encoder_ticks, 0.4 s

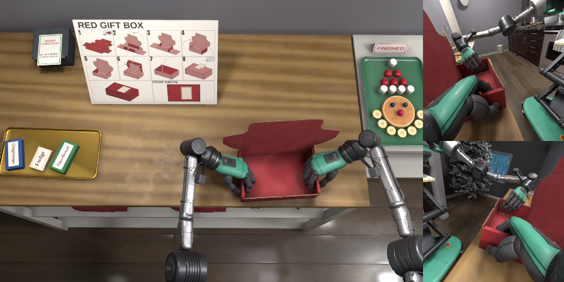R joints 70 21 -50 43 107 -101 -66, 525 -114 889, -45 20 -87, -1 97 22, 5, tips 16 36 124, 21 56 125, 4 55 125, -13 53 122, -27 60 109. L joints 62 14 -23 48 83 -110 -58, 518 115 898, -48 -19 -86, -4 98 -20, 5, tips 15 -40 122, 21 -61 125, 4 -61 125, -12 -61 121, -26 -62 109. Torso joints 242. Base. Camera 268 220 2164, 31 -2 -95, -4 -100 0
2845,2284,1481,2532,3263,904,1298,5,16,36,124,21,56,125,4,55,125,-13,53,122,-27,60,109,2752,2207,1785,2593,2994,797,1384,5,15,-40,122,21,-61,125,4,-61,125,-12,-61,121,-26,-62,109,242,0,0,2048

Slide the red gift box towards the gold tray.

2806,2363,1480,2654,3298,949,1354,0,18,64,112,20,41,119,5,48,122,-12,48,120,-27,58,108,2757,2215,1740,2617,3032,821,1377,0,20,-61,113,20,-46,120,4,-53,123,-12,-59,121,-27,-61,109,241,0,0,2048
